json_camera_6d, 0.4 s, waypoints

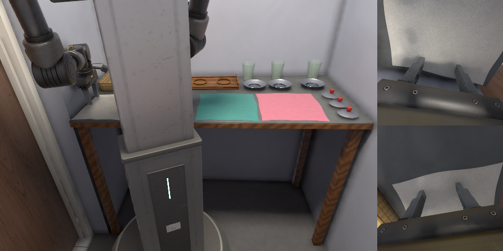R -259 -122 1129, 6 83 56, -11 56 -82, 65. L -435 -125 1150, 6 83 56, -11 56 -82, 65. Base. Camera 511, -5 -85 -52
{"right": {"position": [-0.259, -0.122, 1.129], "rotation": [0.993, 0.013, -0.119, -0.106, 0.559, -0.822], "gripper": 0.065}, "left": {"position": [-0.435, -0.125, 1.150], "rotation": [0.993, 0.011, -0.121, -0.106, 0.558, -0.823], "gripper": 0.065}, "base": [0.000, 0.000, 0.000]}

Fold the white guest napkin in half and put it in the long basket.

{"right": {"position": [-0.260, -0.093, 1.128], "rotation": [0.993, 0.016, -0.117, -0.108, 0.521, -0.846], "gripper": 0.065}, "left": {"position": [-0.436, -0.096, 1.149], "rotation": [0.993, 0.016, -0.120, -0.110, 0.526, -0.843], "gripper": 0.065}, "base": [0.000, 0.000, 0.000]}
